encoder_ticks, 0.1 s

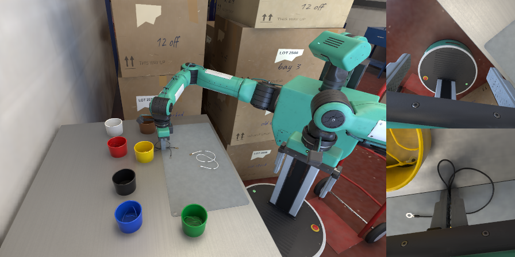R joints 110 77 -110 105 94 -88 62, 514 -487 12, 0 0 -100, -58 -82 0, 3. L joints 122 26 -96 97 -61 95 -110, 530 67 222, 0 0 -100, 0 -100 0, 110. Torso joints 504. Camera 1026 105 641, -64 -53 -56, -66 75 4
3302,2929,793,3247,3114,1047,2756,3,3431,2345,952,3147,1353,3125,798,110,504

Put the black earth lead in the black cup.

3302,2929,792,3247,3114,1047,2756,6,3431,2345,952,3147,1353,3125,798,110,504
